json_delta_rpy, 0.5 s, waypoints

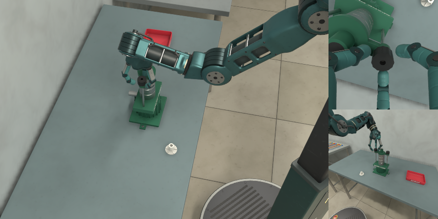R 486 266 252, 0 0 -100, -59 81 0, 43, tips 0 -29 152, 25 15 152, -26 15 152. Base. Camera -355 781 1363, 49 -36 -79, -59 -81 0

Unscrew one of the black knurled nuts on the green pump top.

{"arm": {"position": {"x": 0.1, "y": -1.0, "z": -0.7}, "rotation": {"roll": -0.4, "pitch": 0.1, "yaw": 5.7}, "grip": 0.07, "thumb": {"thumb_x": 0.0, "thumb_y": 30.2, "thumb_z": -12.6}, "index": {"index_x": -35.4, "index_y": -20.1, "index_z": -20.0}, "middle": {"middle_x": 36.2, "middle_y": -20.6, "middle_z": -20.4}}}
